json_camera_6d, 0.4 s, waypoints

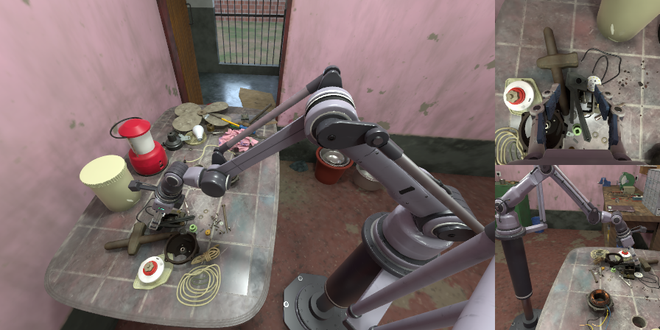R -288 162 655, -49 59 64, 5 -72 70, 62. Camera 1388, 0 -70 -71
{"arm": {"position": [-0.288, 0.162, 0.655], "rotation": [-0.872, -0.375, -0.316, 0.055, -0.715, 0.697], "gripper": 0.062}}

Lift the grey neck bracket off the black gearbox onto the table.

{"arm": {"position": [-0.308, 0.189, 0.682], "rotation": [-0.872, -0.374, -0.316, 0.054, -0.715, 0.697], "gripper": 0.062}}
